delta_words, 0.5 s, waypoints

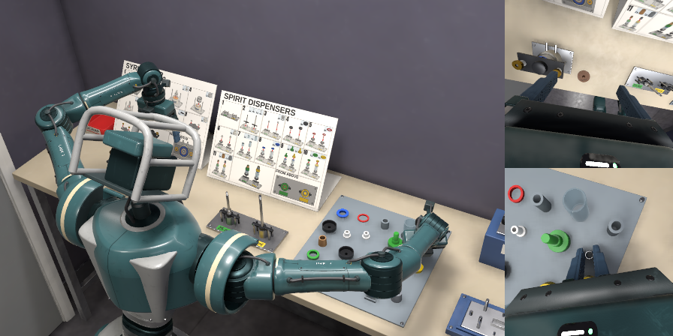R 377 1268 1182, 0 87 49, 100 0 1, 17. L -361 1054 1522, 0 100 0, 85 0 -53, 110. Base. Camera 2175, -5 62 78, 100 7 0

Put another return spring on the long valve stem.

R left 10 up 21 cw 1 close 4 L right 0 B500501500
